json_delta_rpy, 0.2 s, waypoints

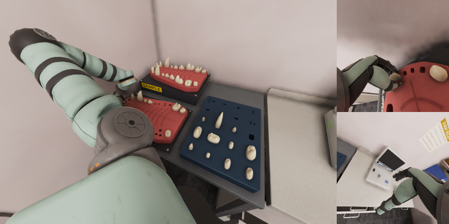R 429 -172 489, 0 0 -100, 100 0 0, 81, tips 13 -10 103, 18 89 104, 3 90 105. L 77 671 20, 0 0 -100, 80 -60 0, 15, tips 14 -24 104, 20 -53 105, 5 -51 105. Base. Head 58 44. Camera 67 72 468, 33 62 -71, 85 -52 -5

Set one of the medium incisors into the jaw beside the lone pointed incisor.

{"right": {"position": {"x": 0.3, "y": 0.6, "z": 0.0}, "rotation": {"roll": 0.1, "pitch": 0.0, "yaw": 0.0}}, "left": {"position": {"x": 0.1, "y": 0.2, "z": 9.0}, "rotation": {"roll": 0.1, "pitch": 0.0, "yaw": 0.0}, "grip": 0.40, "thumb": {"thumb_x": -1.0, "thumb_y": 8.3, "thumb_z": 0.0}, "index": {"index_x": 0.0, "index_y": -7.6, "index_z": 0.0}, "middle": {"middle_x": 0.0, "middle_y": -11.8, "middle_z": 0.0}}}
